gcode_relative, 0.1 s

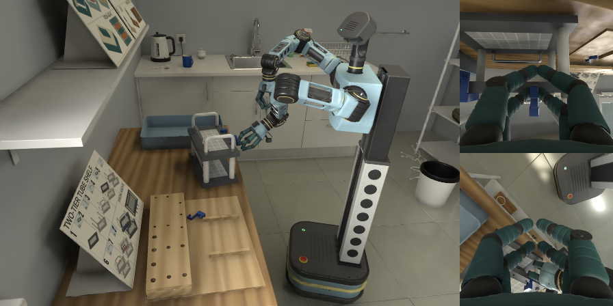R 426 -55 261, 0 0 -100, -94 33 0, 3, tips 19 -12 130, 19 8 128, -19 9 129, -19 -10 129. L 507 167 149, 69 41 -59, -51 86 1, 0, tips 19 8 130, 19 -5 130, -19 -13 131, -19 6 131. Base. Camera 317 1491 859, 16 -86 -49, -98 -19 2

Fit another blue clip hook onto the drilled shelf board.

T1 G91 G1 X0.0 Y0.0 Z0.0 A0.0 B0.0 C0.0 S0.0
T1 M100 (thumb) 0.0 11.2 -7.6
T1 M100 (index) 0.0 -14.6 -12.4
T1 M100 (middle) 0.0 -15.2 -12.7
T1 M100 (ring) 0.0 15.8 -12.5
